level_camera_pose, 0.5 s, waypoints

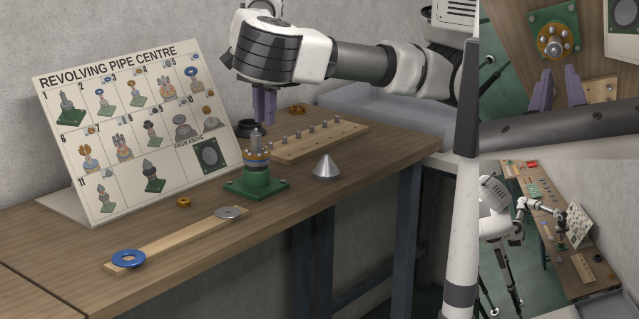R 42 515 1529, 0 100 0, -72 0 69, 18. Base. Camera 1524, -1 37 93, 100 2 0
R510629632500600500428500569018 B500500500

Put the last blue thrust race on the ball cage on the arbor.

R494627609499600500428499569058
